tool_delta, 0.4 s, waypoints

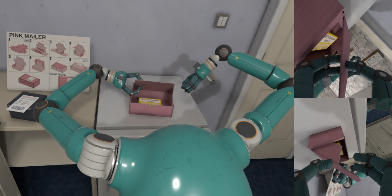R 222 463 807, -61 79 -9, -13 -21 -97, 39, tips 0 -29 130, 12 28 131, -12 27 130. L 29 509 861, 96 28 2, 19 -70 69, 4, tips 0 11 129, 12 -9 132, -12 -10 127. Base. Camera 627, 6 55 83, 99 -11 0

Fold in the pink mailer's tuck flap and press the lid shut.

R431499512463537507498t500501500i500499500m500500500 L502499500501500500496t500488493i500511493m500509495 B500500500
